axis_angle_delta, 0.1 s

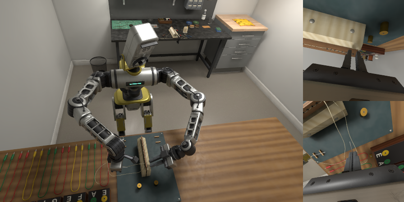R 560 -143 962, 0 -1 -100, 98 -22 0, 1. L 570 25 960, -2 -82 -57, 100 -2 0, 14. Base. Camera 915 -106 1808, -67 19 -72, 20 98 7

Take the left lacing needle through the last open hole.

right position: 0.8 4.7 0.0; rotation: 0.03 -0.04 1.00 10.5; gripper: 0.0
left position: 0.0 -0.7 -0.3; rotation: 0.93 -0.11 -0.36 0.6
base: 0.0 0.0 0.0
